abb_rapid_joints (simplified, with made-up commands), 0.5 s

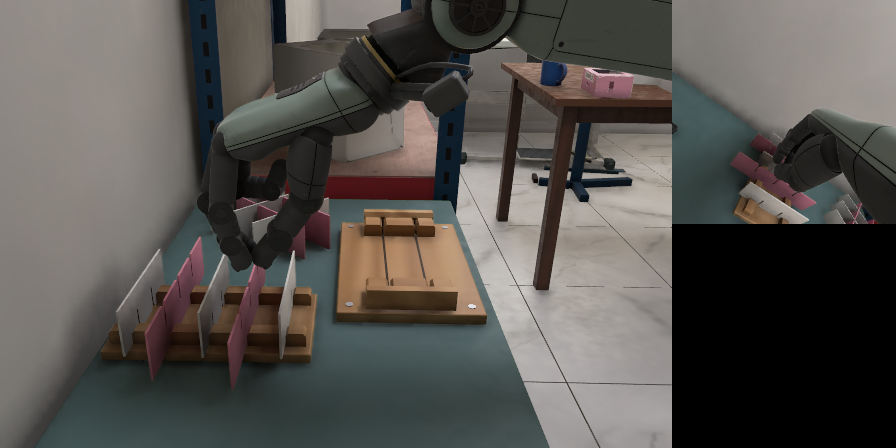R joints -10 10 89 -6 -51 9, 683 109 925, 19 1 -98, 98 5 19, 0, tips 20 50 147, 30 66 149, 8 65 149, -13 48 77. Torso joints 792. Base. Camera 573 565 1147, 8 -92 -39, -100 -9 0
MoveAbsJ [-10.2,9.5,89.3,-6.4,-51.2,8.9], v10, fine, tool0;
g_MoveTo 0.0;
Set_thumb [19.7,49.7,147.1];
Set_index [30.4,65.7,149.3];
Set_middle [7.9,65.0,148.6];
Set_ring [-13.2,48.4,77.3];
Set_torso [792.2];
Set_base [0.0,0.0,0.0];

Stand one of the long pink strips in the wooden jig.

MoveAbsJ [-10.1,10.8,86.1,-7.0,-48.7,9.2], v30, fine, tool0;
g_MoveTo 5.9;
Set_thumb [19.1,43.7,149.2];
Set_index [30.7,68.8,150.4];
Set_middle [7.9,68.6,150.0];
Set_ring [-13.3,48.6,79.6];
Set_base [0.1,0.0,0.0];
